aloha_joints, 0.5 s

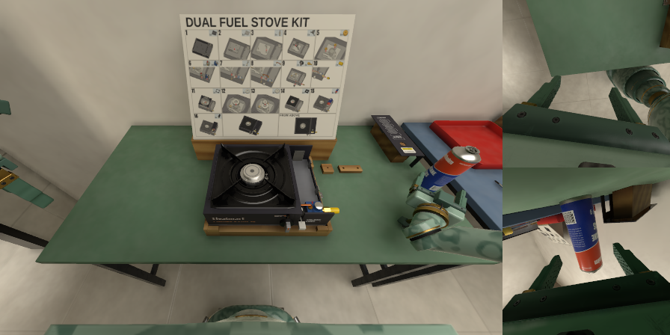R joints 68 72 -116 98 2 -104 -6, 466 -585 90, 73 -68 1, 68 73 -1, 92. L joints 136 94 -112 124 145 -131 60, 334 431 256, 0 0 -100, -35 -94 0, 87. Torso joints 314. Base. Head 0 50. Camera 153 0 546, 64 0 -76, 0 -100 0
[2.366, 1.632, -1.949, 2.168, 2.537, -2.292, 1.039, 0.79, 1.179, 1.265, -2.025, 1.707, 0.027, -1.810, -0.109, 0.83, 0.314, 0.000, 0.000, 0.000, 0.000, 0.870]

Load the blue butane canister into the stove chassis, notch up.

[2.365, 1.631, -1.950, 2.167, 2.536, -2.291, 1.038, 0.79, 1.170, 1.224, -1.990, 1.668, 0.107, -1.842, -0.118, 0.83, 0.314, 0.000, 0.000, 0.001, 0.000, 0.870]
